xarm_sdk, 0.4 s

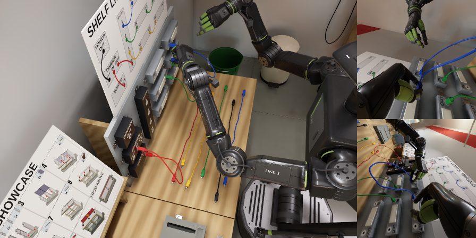R 585 -314 321, 74 17 -65, 11 92 37, 7, tips 15 31 124, 15 63 125, 6 43 75, -10 40 66, -22 39 59. L 649 -144 307, 72 -33 -61, -1 87 -49, 1, tips 17 -35 124, 16 -58 126, 7 -45 62, -10 -44 56, -22 -42 51. Base. Camera 363 670 1066, 20 -56 -80, -96 -28 -5
right.set_servo_cartesian([585.1, -313.8, 321.0, 150.5, 42.1, 152.5])
right.set_gripper_position(66)
right.move_thumb(14.7, 30.6, 124.1)
right.move_index(15.4, 62.8, 125.3)
right.move_middle(6.2, 43.4, 74.7)
right.move_ring(-9.8, 40.2, 66.3)
right.move_little(-21.6, 38.9, 59.2)
left.set_servo_cartesian([649.0, -144.0, 306.9, -141.3, 38.4, -152.8])
left.set_gripper_position(12)
left.move_thumb(17.2, -35.2, 124.3)
left.move_index(15.8, -57.8, 125.9)
left.move_middle(6.5, -45.3, 62.0)
left.move_ring(-9.9, -43.6, 55.6)
left.move_little(-22.0, -42.1, 50.6)
base.move(0.0, 0.0, 0.0)

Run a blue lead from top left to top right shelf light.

right.set_servo_cartesian([585.0, -314.0, 320.9, 150.5, 42.1, 152.5])
right.set_gripper_position(69)
right.move_thumb(14.5, 30.9, 124.3)
right.move_index(14.9, 63.4, 125.5)
right.move_middle(6.1, 43.3, 74.7)
right.move_ring(-9.8, 40.2, 66.5)
right.move_little(-20.9, 39.5, 59.3)
left.set_servo_cartesian([664.2, -142.6, 308.9, -141.1, 38.8, -147.9])
left.set_gripper_position(2)
left.move_thumb(18.7, -49.6, 119.7)
left.move_index(18.8, -42.1, 119.9)
left.move_middle(6.5, -45.4, 62.0)
left.move_ring(-10.0, -43.6, 54.7)
left.move_little(-21.4, -41.3, 51.1)
